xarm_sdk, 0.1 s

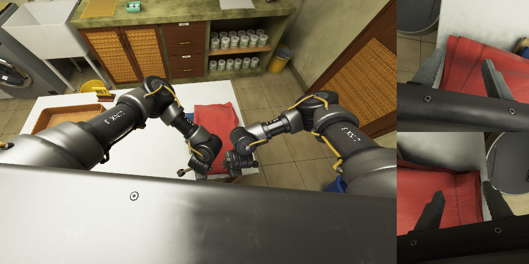R 315 -129 58, 12 3 -99, -97 -22 -12, 57. L 287 15 59, 11 3 -99, 97 22 12, 59. Base. Head 5 62. Camera 114 5 785, 47 4 -88, 9 -100 0
right.set_servo_cartesian([314.7, -128.5, 58.0, -173.1, 0.2, -77.4])
right.set_gripper_position(442)
left.set_servo_cartesian([287.2, 15.4, 59.1, 173.3, -0.1, 102.6])
left.set_gripper_position(460)
base.move(0.0, 0.0, 0.0)
head.move(4.9, 62.1)

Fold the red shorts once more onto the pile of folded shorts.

right.set_servo_cartesian([311.9, -126.0, 37.4, -172.6, -0.2, -77.4])
left.set_servo_cartesian([284.9, 16.1, 37.3, 172.9, 0.4, 102.6])
base.move(0.1, 0.0, 0.0)
head.move(4.8, 62.0)
